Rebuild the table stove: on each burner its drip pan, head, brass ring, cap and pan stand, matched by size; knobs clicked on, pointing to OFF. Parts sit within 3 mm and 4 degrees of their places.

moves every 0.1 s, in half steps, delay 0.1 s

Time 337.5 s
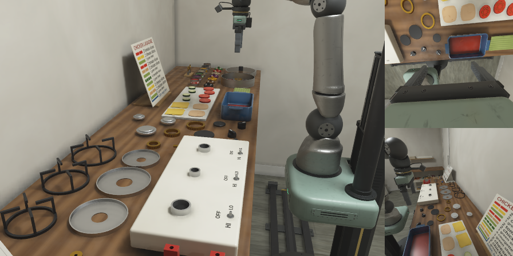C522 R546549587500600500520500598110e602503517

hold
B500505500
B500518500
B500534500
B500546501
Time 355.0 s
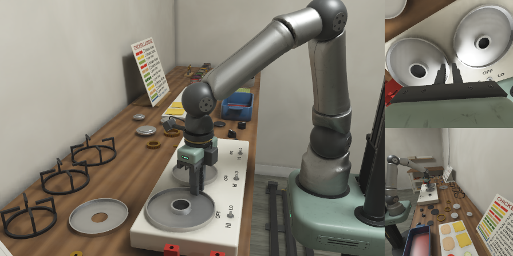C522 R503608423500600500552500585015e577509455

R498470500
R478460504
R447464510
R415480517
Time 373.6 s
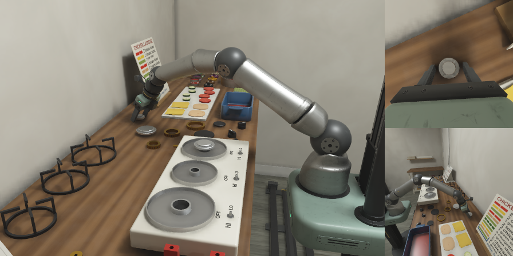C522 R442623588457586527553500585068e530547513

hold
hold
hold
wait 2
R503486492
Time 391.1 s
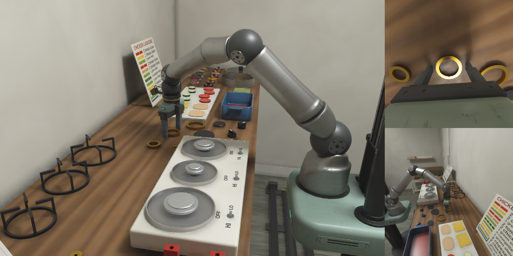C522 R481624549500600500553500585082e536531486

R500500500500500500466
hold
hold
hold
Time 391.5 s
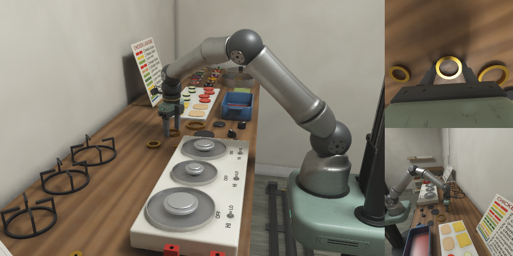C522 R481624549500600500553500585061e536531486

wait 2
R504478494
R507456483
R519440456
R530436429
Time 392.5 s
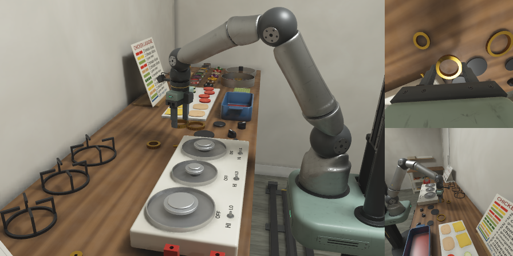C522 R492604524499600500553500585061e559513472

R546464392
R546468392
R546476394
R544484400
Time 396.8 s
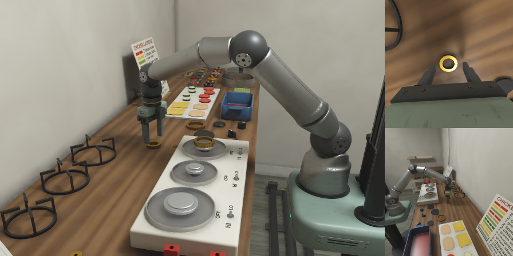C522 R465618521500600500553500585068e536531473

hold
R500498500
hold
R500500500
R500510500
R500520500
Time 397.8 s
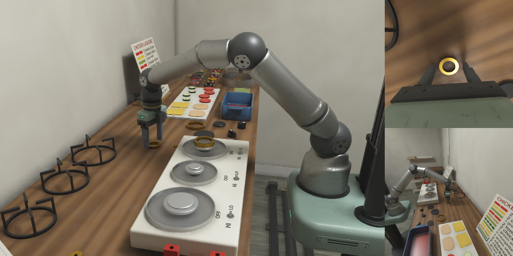C522 R465623521500600500553500585068e535532473

hold
hold
R500500500500500500466
hold
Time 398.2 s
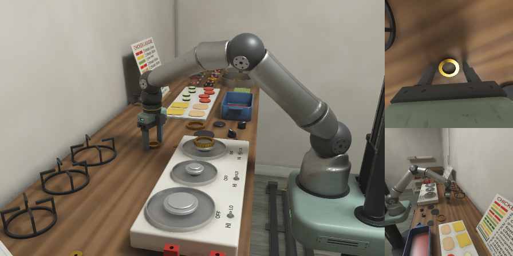C522 R465624521500600500553500585068e535532473

hold
hold
hold
hold
R505476492e509492487
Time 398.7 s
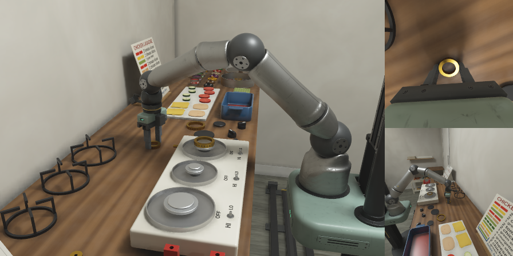C522 R465624521500600500553500585049e535532473

R510452477
R526438446
R540436417
R550440396
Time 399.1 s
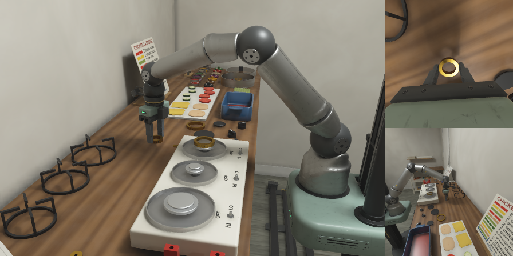C522 R471612510500600500553500585049e545524466

R553448389
R555456385
R555460383
R555464383e583466479
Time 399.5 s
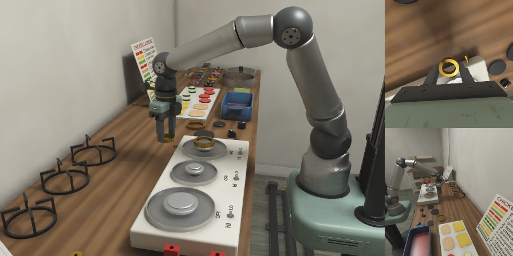C522 R483602485500600500553500585049e564513459

R555470383
R555476383
R553484389
R546494402
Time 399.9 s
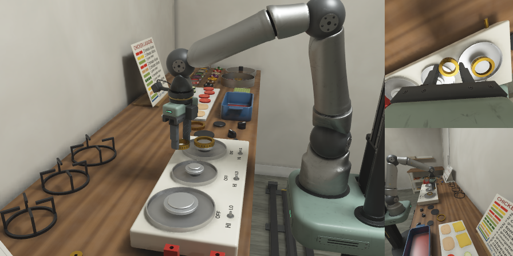C522 R495596460500600500553500585049e580507458

R536504421
R524516450
R512520473
R505514490
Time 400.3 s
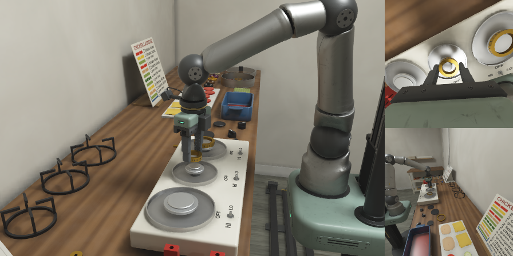C522 R500599448500600500553500585049e584506458

hold
hold
hold
R502504494
R503510490
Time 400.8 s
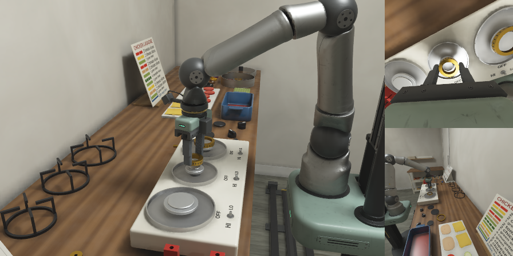C522 R501600447500600500553500585049e583507458

R504512494
R502512500
R500510500
R500510500
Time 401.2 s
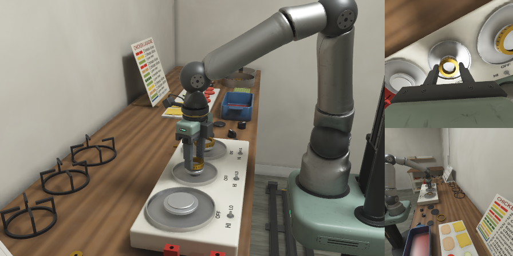C522 R501602446500600500553500585049e583507457

hold
hold
hold
R500500500500500500512
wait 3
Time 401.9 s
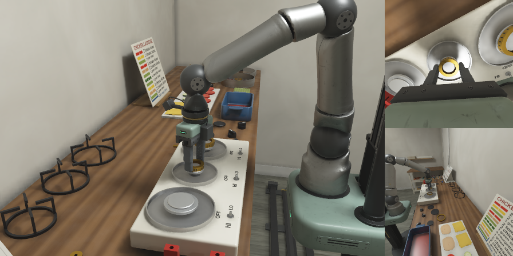C522 R501603446500600500553500585049e583507456

hold
hold
R500490500
R500472504
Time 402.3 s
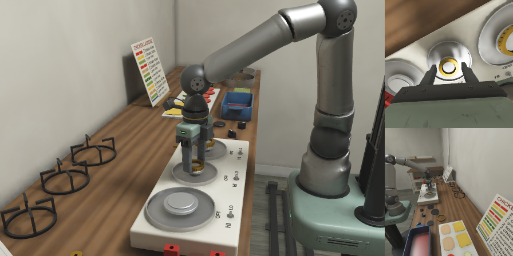C522 R501603446500600500553500585061e583507457

R500464530
R502470570
R502482602
R504492622e507494532
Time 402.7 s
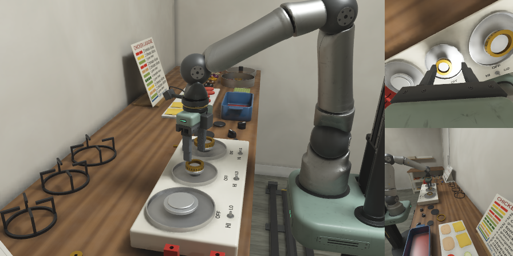C522 R501597456500600500552500585061e586505464

R502500630500500500535
R502508632
R505512634
R504514632
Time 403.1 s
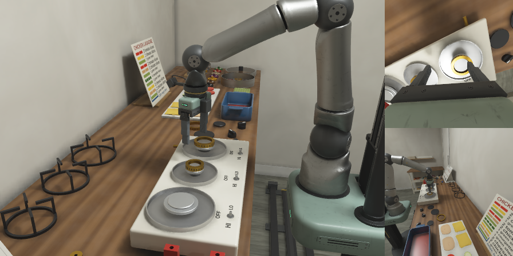C522 R502597485500600499552501585096e584505469

R502516630
R502518630
R502520632e434520507
R502522630e427526514
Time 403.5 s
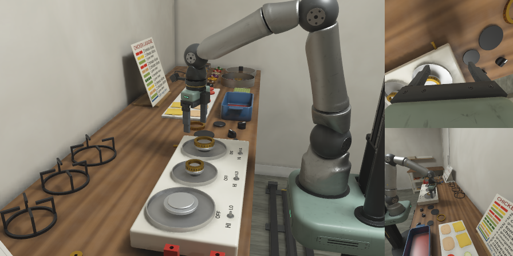C522 R503601514500600499552501585096e572508471

R502526628e426530528
R504528630e425534544
R504530628e428536554
R504534624e433542562
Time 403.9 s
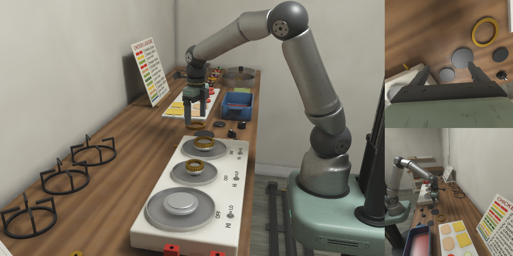C522 R504607543500600499552501585096e555515480

R503536610
R501536590
R501534562
R501530536
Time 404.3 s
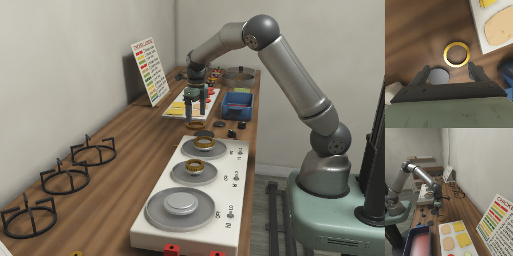C522 R504614565500600499553501585096e545524493

R499520516
hold
hold
hold
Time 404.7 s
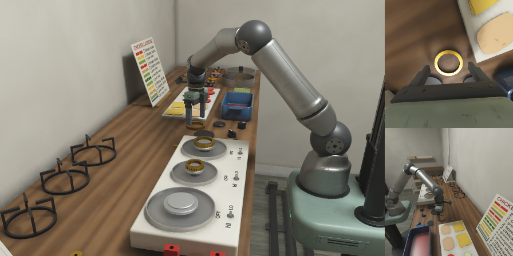C522 R504618568500600500552500585096e544525494

R500500500
R500502500
R500510500
R500520500
R500522500
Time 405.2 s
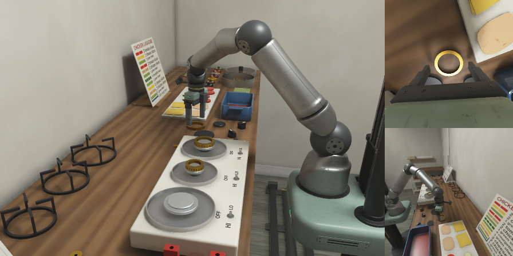C522 R504619568500600500553500585096e543526495

R500518500
R500514500
R500512500
hold
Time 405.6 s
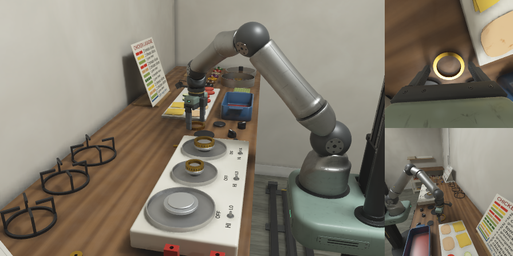C522 R504623568500600500552500585096e542527495

hold
R500500500500500500466
hold
hold
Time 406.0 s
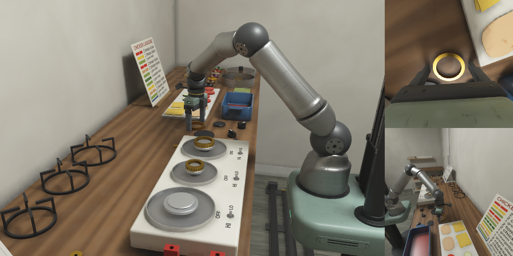C522 R504624568500600500552500585081e542527495

hold
hold
hold
R500476496
R499448488
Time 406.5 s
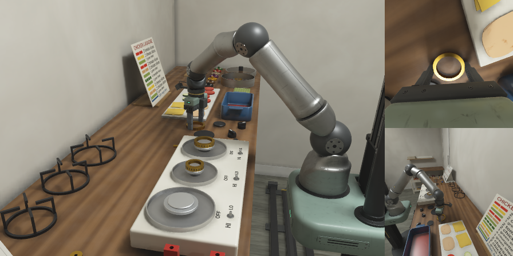C522 R504622568500600500553500585075e543526495

R497428458
R494422424e543458438
R494432398
R491448386
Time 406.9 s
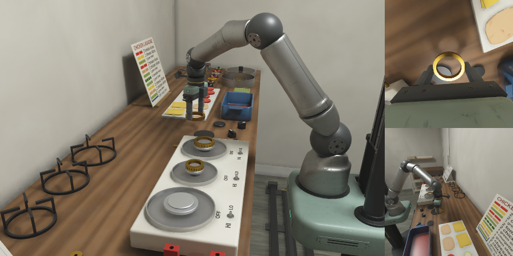C522 R503607553500600500552500585075e552518483

R491460380
R490468374
R490476372
R490480374e559478463
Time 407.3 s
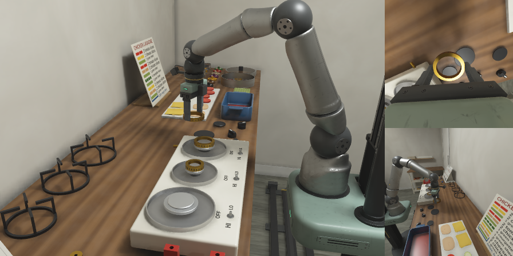C522 R501599526500600500552500585075e567510472

R492482374e554482470
R492486372
R490490372
R490492372
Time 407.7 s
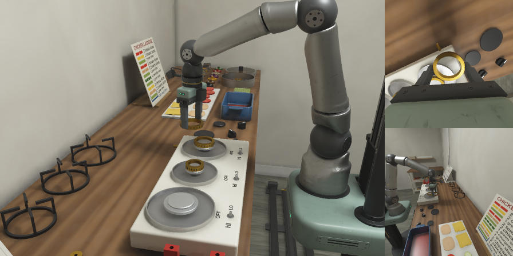C522 R499596498500600500552500585075e578506467

R490492372
R490494372
R490496372e505504465
R490498372
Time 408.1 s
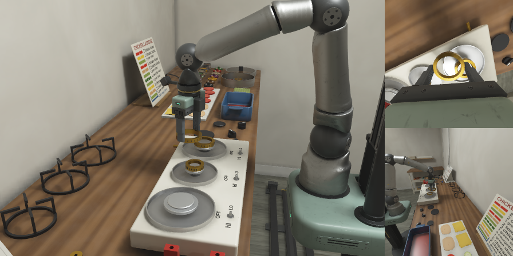C522 R497595470500600500553500585075e582506462

R490500372
R490502374
R490504372
R490504372
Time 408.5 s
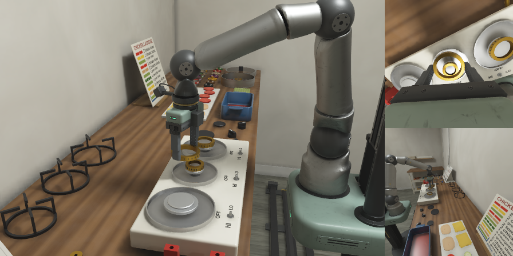C522 R495595442500600500553500585075e580509452

R492506374e487526437
R493508382
R492510398
R492510420
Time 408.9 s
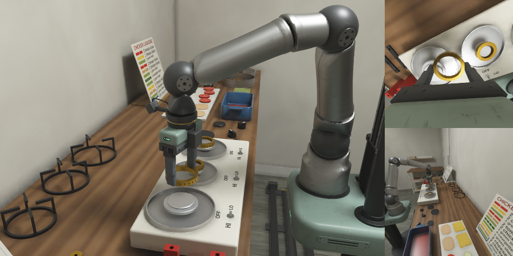C522 R493597416500600500552500585075e577515439

R494512444
R497510466
R501506486
hold
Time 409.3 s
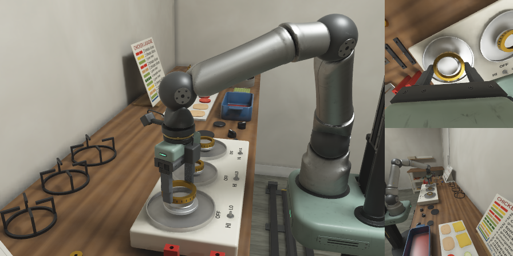C522 R492599407500600500552500585075e575518435

hold
hold
R504504496
R505510492
R505512492
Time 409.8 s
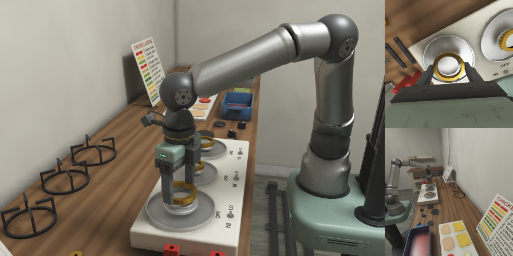C522 R493600407500600500552500585075e575518434

R502512498
R500510500
R500508500
R500506500
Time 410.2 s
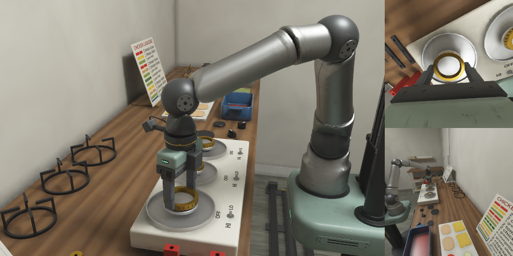C522 R493603406500600500552500585075e575518434

hold
hold
R500500500500500500514
hold
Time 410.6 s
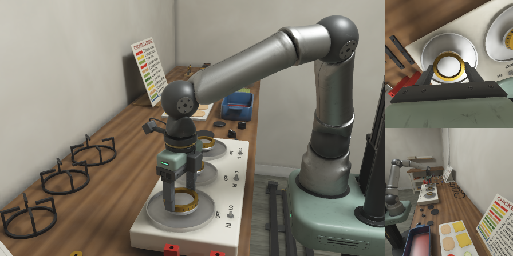C522 R493603406500600500552500585078e575518434

hold
hold
R500496500
R500482504
R503466514500502500500
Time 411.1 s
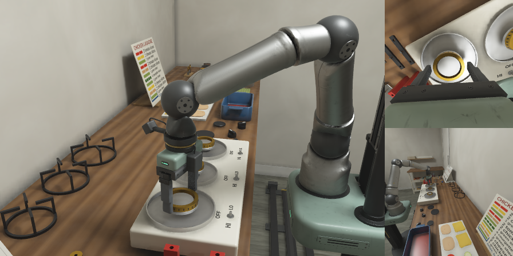C522 R493603406500600500552500585089e575518434

R510458545500510500500
R516458579500518500500e530468546
R522460605500522500500e535464559
R525464618502526500495e536462571
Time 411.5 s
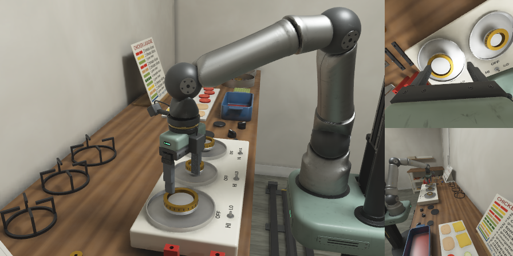C522 R496594419500600499560501580089e581511444

R526468626500528500500e536464577
R526472628500528500500
R528478630502528500500
R528482628502528498500
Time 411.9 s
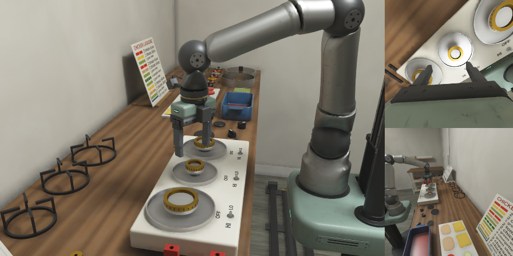C522 R501587446499600499576501566084e589504463

R526486628500526498500
R526490630500528500500
R526496630502528500500
R526502628502528500500
